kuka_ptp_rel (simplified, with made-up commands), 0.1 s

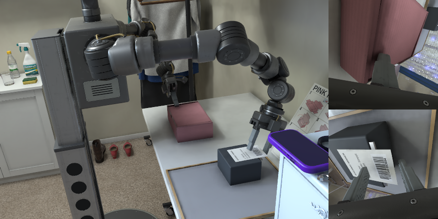R joints 97 15 -146 60 -76 43 -147, 532 -369 911, -45 -17 -88, 89 -2 -46, 53. L joints 81 52 -122 127 -12 -4 -38, 371 122 907, 4 -78 -63, -7 -63 77, 0. Torso joints 774. Base. Camera 68 -1186 1491, 17 90 -41, 97 -22 -8

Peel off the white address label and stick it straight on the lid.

R: PTP_REL {A1 0.32, A2 0.69, A3 0.64, A4 1.43, A5 0.04, A6 -0.86, A7 0.78}
